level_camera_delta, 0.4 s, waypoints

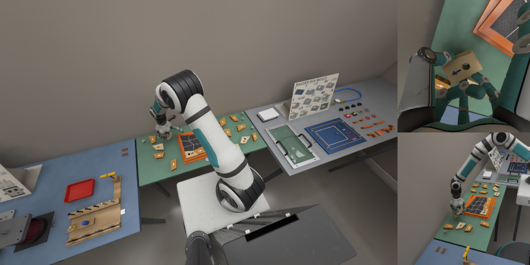R -230 805 517, 0 100 0, -12 0 -99, 44, tips 0 -41 147, 111 -36 130, 14 20 146, -15 20 147, 20 7 93. Base. Camera 867, 0 83 56, 100 0 0

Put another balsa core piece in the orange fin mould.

R540490480500571500486t500507498i501500499m499495498r500497500l500500500 B500500500
